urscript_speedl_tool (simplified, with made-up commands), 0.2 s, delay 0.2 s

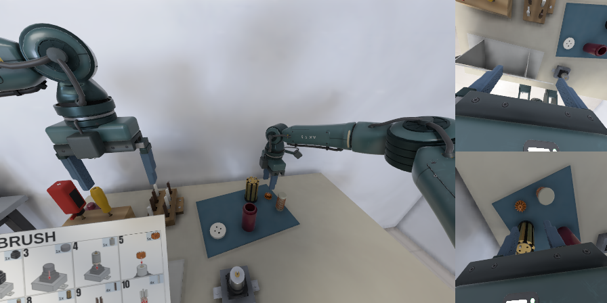R 166 407 474, -1 100 0, 16 0 -99, 51. L -214 198 236, 0 100 0, 99 0 15, 110. Base. Head -9 29. Camera 529, 0 49 87, 100 0 0

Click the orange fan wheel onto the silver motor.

right: speedl(in_tool([0.066, -0.033, 0.132, 0.00, -0.01, 0.47]), a=5)
right: rq_move(137)
left: speedl(in_tool([0.000, 0.000, 0.000, 0.00, 0.00, 0.00]), a=5)
left: rq_move(0)
set_base([0.000, 0.000, 0.00])
set_head([0.00, 0.00])
